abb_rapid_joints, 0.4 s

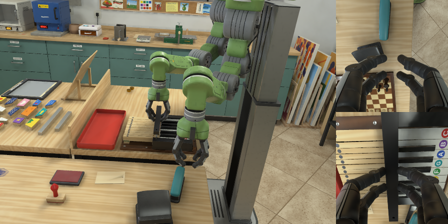R joints -51 6 55 44 131 133 3, 381 183 102, -1 -1 -100, -100 1 1, 17, tips 18 -17 145, 18 17 146, -18 17 146, -18 -16 146. L joints 65 -11 75 52 67 -156 -3, 264 585 171, 0 0 -100, -100 10 0, 18, tips 19 17 147, 18 -17 146, -18 -17 146, -18 17 146. Torso joints 763. Base. Camera 345 1278 677, -1 -90 -45, -100 -2 6
T_ROB_R: MoveAbsJ [-51.5,5.6,55.3,43.9,131.2,133.3,2.7], vmax, fine, tool0;
T_ROB_R: g_MoveTo 17.3;
T_ROB_R: Set_thumb [18.0,-16.6,145.5];
T_ROB_R: Set_index [18.4,16.8,145.7];
T_ROB_R: Set_middle [-18.4,17.0,145.8];
T_ROB_R: Set_ring [-18.4,-16.3,145.7];
T_ROB_L: MoveAbsJ [64.6,-10.5,74.8,51.6,67.1,-156.2,-3.0], vmax, fine, tool0;
T_ROB_L: g_MoveTo 18.4;
T_ROB_L: Set_thumb [18.6,17.3,146.6];
T_ROB_L: Set_index [18.4,-17.2,146.3];
T_ROB_L: Set_middle [-18.4,-17.4,146.3];
T_ROB_L: Set_ring [-18.4,17.3,146.1];
Set_torso [763.4];
Set_base [0.0,0.0,0.0];

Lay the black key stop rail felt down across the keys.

T_ROB_R: MoveAbsJ [-51.5,5.9,53.5,44.3,132.4,131.5,4.0], vmax, fine, tool0;
T_ROB_R: g_MoveTo 2.4;
T_ROB_R: Set_thumb [18.0,8.3,132.7];
T_ROB_R: Set_index [18.4,-19.0,124.6];
T_ROB_R: Set_middle [-18.4,-20.3,124.0];
T_ROB_R: Set_ring [-18.4,20.6,124.7];
T_ROB_L: Set_thumb [18.6,17.6,146.5];
T_ROB_L: Set_index [18.4,-17.7,146.2];
T_ROB_L: Set_middle [-18.4,-17.4,146.2];
T_ROB_L: Set_ring [-18.4,18.1,146.3];
Set_base [0.1,-0.1,0.0];
